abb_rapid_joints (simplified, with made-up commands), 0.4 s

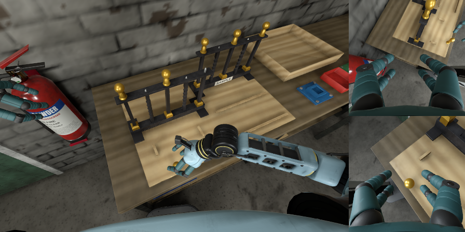R joints 20 52 -61 131 -129 58 -94, 304 -36 130, 9 56 -82, 94 -32 -12, 59, tips 18 -38 131, 19 37 131, -19 38 131, -19 -37 131. L joints 30 109 -33 117 -52 53 -133, 433 347 353, 37 -44 -82, -76 -65 1, 51, tips 18 34 131, 19 -34 131, -19 -34 131, -19 34 131. Torso joints 922. Base. Head -6 56. Camera 123 -7 696, 55 -6 -83, -11 -99 0
T_ROB_R: MoveAbsJ [20.5,51.8,-60.8,131.2,-129.4,57.6,-93.9], v10, fine, tool0;
T_ROB_R: g_MoveTo 58.7;
T_ROB_R: Set_thumb [18.5,-37.7,130.8];
T_ROB_R: Set_index [18.6,37.2,130.8];
T_ROB_R: Set_middle [-18.6,37.6,130.9];
T_ROB_R: Set_ring [-18.6,-37.5,131.0];
T_ROB_L: MoveAbsJ [30.1,109.2,-33.1,117.3,-52.2,53.4,-133.2], v10, fine, tool0;
T_ROB_L: g_MoveTo 51.1;
T_ROB_L: Set_thumb [18.5,33.7,131.0];
T_ROB_L: Set_index [18.6,-33.6,130.9];
T_ROB_L: Set_middle [-18.6,-33.7,130.9];
T_ROB_L: Set_ring [-18.6,33.5,131.1];
Set_torso [922.1];
Set_base [0.0,0.0,0.0];
Set_head [-6.4,56.2];

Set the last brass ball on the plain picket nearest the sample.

T_ROB_R: MoveAbsJ [20.3,48.9,-64.8,127.8,-135.6,54.8,-101.3], v80, fine, tool0;
T_ROB_R: g_MoveTo 59.4;
T_ROB_R: Set_thumb [18.5,-38.2,130.9];
T_ROB_R: Set_index [18.6,37.5,130.9];
T_ROB_R: Set_middle [-18.6,38.1,131.0];
T_ROB_R: Set_ring [-18.6,-37.6,131.0];
T_ROB_L: g_MoveTo 50.9;
T_ROB_L: Set_thumb [18.5,33.9,131.0];
T_ROB_L: Set_index [18.6,-33.8,130.9];
T_ROB_L: Set_middle [-18.6,-33.1,130.5];
T_ROB_L: Set_ring [-18.6,33.6,131.3];
